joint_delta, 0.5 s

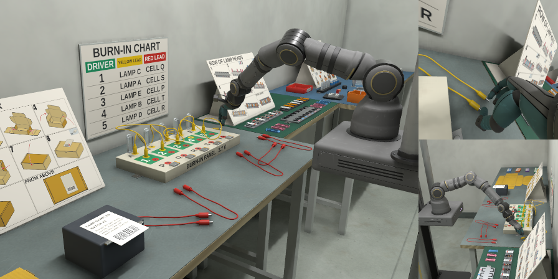R joints -16 68 -38 74 36 13 32, 657 -125 38, 20 11 -97, 62 -78 4, 12, tips 14 22 91, 14 57 91, 5 37 62. Torso joints 585. Base. Camera -141 1209 499, 51 -80 -32, -84 -54 2

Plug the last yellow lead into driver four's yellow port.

R499545483440505541535500t500500499i499500500m500500500 B500500500
